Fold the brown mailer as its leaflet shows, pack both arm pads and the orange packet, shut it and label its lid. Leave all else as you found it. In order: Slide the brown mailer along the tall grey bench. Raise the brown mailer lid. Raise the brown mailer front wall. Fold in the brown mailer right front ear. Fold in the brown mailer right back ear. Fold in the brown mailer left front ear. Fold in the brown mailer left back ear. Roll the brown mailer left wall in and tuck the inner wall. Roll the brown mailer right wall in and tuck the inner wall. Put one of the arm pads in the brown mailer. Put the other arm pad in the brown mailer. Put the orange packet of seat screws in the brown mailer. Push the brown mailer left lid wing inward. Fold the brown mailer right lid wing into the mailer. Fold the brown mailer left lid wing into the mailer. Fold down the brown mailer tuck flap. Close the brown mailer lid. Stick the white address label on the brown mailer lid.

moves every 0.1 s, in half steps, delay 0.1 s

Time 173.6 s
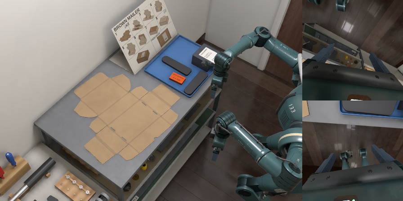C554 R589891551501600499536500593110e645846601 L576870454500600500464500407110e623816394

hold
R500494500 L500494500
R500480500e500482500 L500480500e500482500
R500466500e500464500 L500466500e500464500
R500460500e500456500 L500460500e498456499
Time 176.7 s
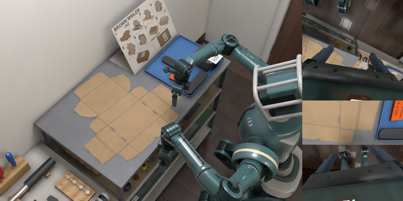C554 R538883532501600499542500591110e597838578 L518861435500600500458500409110e561808373

B535539492
B535539492
B534537492
B532537492
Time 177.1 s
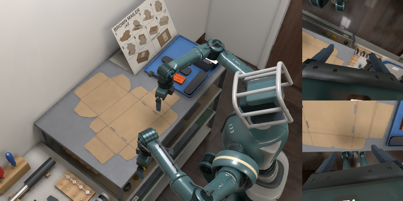C554 R519883525501600499544500590110e579838570 L497861429500600501456500410110e539808366

B530535493
R500500500 B528532494
B527530494
B524527494
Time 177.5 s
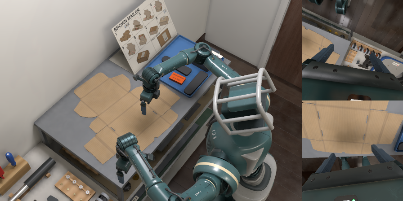C554 R502883520501600499546500589110e563838563 L479861425500600501454500411110e519808360

B522524495
B519521496
B516518497
B513515497
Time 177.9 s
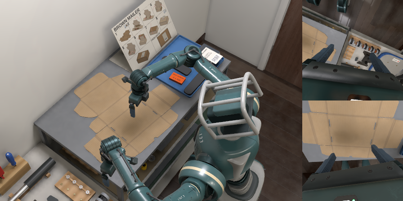C554 R490883517501600499547500588110e552838559 L465861422500600500453500412110e504808357

B510511498
B507508498
hold
hold
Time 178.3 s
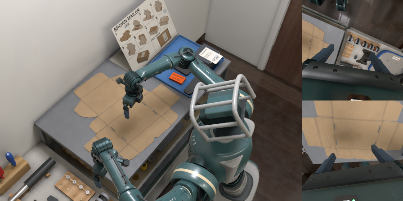C554 R484883515501600499548500588110e546838557 L459861420500600500452500412110e497808355

hold
hold
hold
hold
L499500502
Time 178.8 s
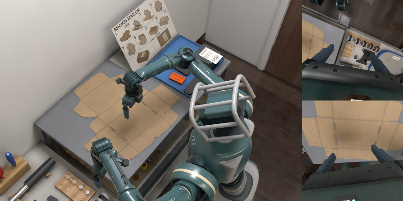C554 R484883515500600499548500588110e546838557 L459861420500600500452500412110e497808355

L496502502503500503500
L490504502506500505500
L486506504507500508500e505504491
L482508506510500510500e506502492
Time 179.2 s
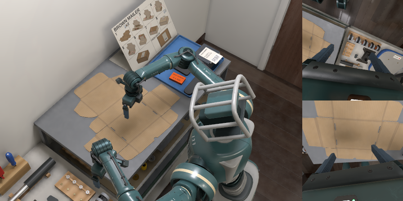C554 R484883515500600499548500588110e546838557 L457862421497600503452502412110e497809354

L477508510513500513500e509504489
L474508510516500515500e510508485
L470508512516500518500e509510482
L467508515519502521500e509512482
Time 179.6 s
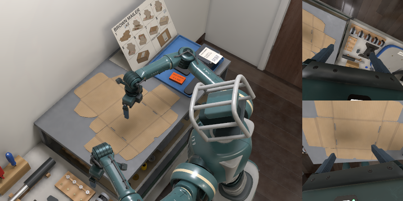C554 R484883515501600499548500588110e546838557 L452864423488598512452505412110e499809352

L462506518522502523500e510516478
L461502520524504527500e512518476
L460496521526506529500e512520476
L460492524528510533500e513522474
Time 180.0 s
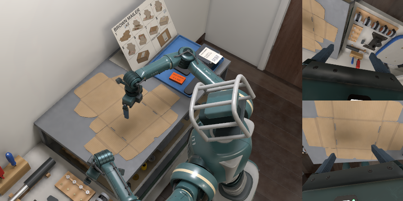C554 R484883515500600499548501588110e546838557 L444864426471591528449510415110e501812348

L459484526529512537500e514526473
L460476527530514540500e514530473
L459464526529518547500e514534473
L457450524527522555500e514538470
